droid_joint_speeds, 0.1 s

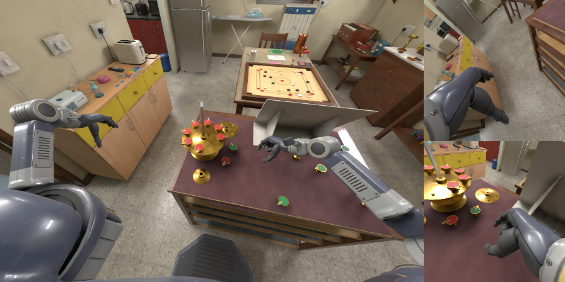R joints 58 65 -89 92 81 -49 18, 520 -129 914, -15 43 -89, 94 34 1, 32, tips 15 14 124, 15 80 126, 7 43 74, -9 40 66, -22 39 60. L joints 88 60 -52 83 63 -83 -18, 429 555 984, 0 0 -100, -100 -9 0, 96, tips 15 12 123, 21 -106 124, 4 -106 125, -13 -107 122, -28 -104 102. Torso joints 581. Base. Head 12 49. Camera 109 16 1439, 64 14 -76, 21 -98 0

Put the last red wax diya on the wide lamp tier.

[-0.05, 0.01, 0.00, -0.01, -0.04, 0.00, 0.06, 0.66, 0.000, 0.000, 0.000, 0.000, 0.000, 0.000, 0.000, 0.000, 0.000, 0.000, 0.000, 0.000, 0.000, 0.000, 0.000, -0.01, 0.00, 0.00, -0.07, 0.01, 0.02, -0.05, 0.00, 0.000, 0.000, 0.000, 0.000, 0.000, 0.000, 0.000, 0.000, 0.000, 0.000, 0.000, 0.000, 0.000, 0.000, 0.000, 0.000, 0.008, 0.149, -0.01, 0.00, 0.00]
